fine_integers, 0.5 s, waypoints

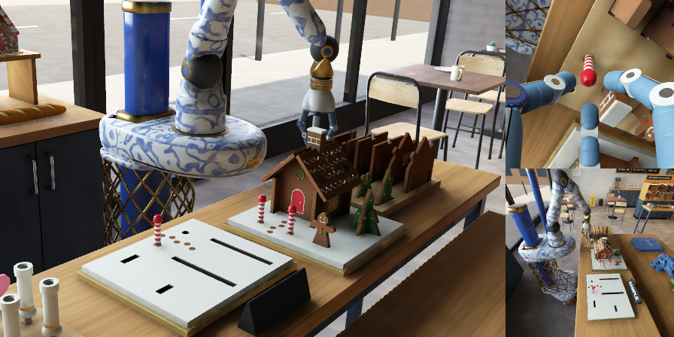R 348 148 109, -1 0 -100, 100 -4 -1, 30, tips 0 -23 147, 20 12 147, -20 11 147. Base. Camera 1176 -1193 573, -58 75 -33, 78 63 6
34772,14798,10855,-22583,-21730,28,2971,0,-2275,14661,2011,1173,14681,-1955,1121,14675,0,0,0

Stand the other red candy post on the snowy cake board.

34688,14789,7051,-22575,-21737,26,1987,0,-1572,14644,1422,847,14655,-1418,847,14647,5,13,3
